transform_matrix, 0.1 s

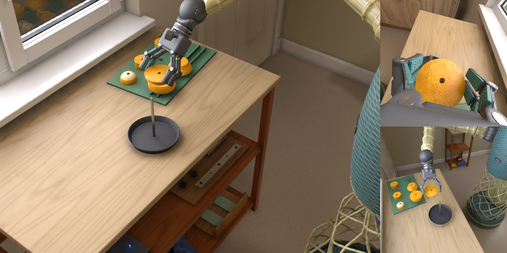R 826 -21 207, 28 66 -69, 92 -40 -1, 94. Camera 231 1165 1195, 28 -68 -67, -93 -38 0
matrix: 0.280 0.918 0.280 0.826 0.636 -0.396 0.663 -0.021 0.719 -0.008 -0.695 0.207; gripper: 0.094

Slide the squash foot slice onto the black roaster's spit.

matrix: 0.278 0.919 0.281 0.819 0.635 -0.395 0.663 0.028 0.720 -0.006 -0.694 0.217; gripper: 0.087
